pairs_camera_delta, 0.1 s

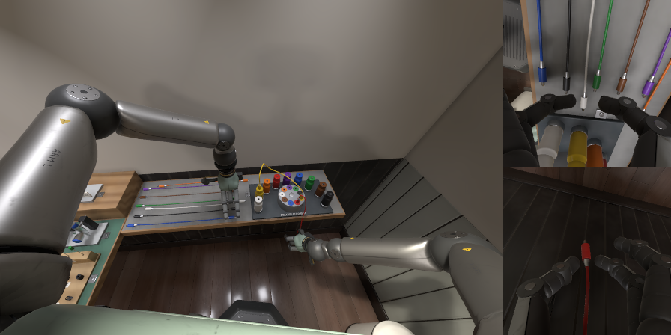R 227 351 865, -8 20 98, -93 33 -14, 18, tips 0 -19 145, 23 42 147, 0 17 147, -23 41 147. L -88 118 724, 0 69 72, -15 -72 68, 25, tips 0 22 129, 23 -103 129, 0 -20 131, -23 -102 129. Base. Camera 1514, 0 -69 -72

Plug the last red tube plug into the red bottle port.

R: position x=+0 y=+0 z=+0 grip=-16 thumb thumb_x=+0 thumb_y=+9 thumb_z=+0 index index_x=+0 index_y=+0 index_z=+0 middle middle_x=+0 middle_y=-8 middle_z=-1 ring ring_x=+0 ring_y=+0 ring_z=+0 | L: position x=+0 y=+0 z=+0 rotation rx=+0.0 ry=+0.0 rz=+0.0 grip=+1 thumb thumb_x=+0 thumb_y=+0 thumb_z=+0 index index_x=+0 index_y=+0 index_z=+0 middle middle_x=+0 middle_y=+0 middle_z=+0 ring ring_x=+0 ring_y=+0 ring_z=+0 | base forward=+0 left=+0 turn_left=+0.0
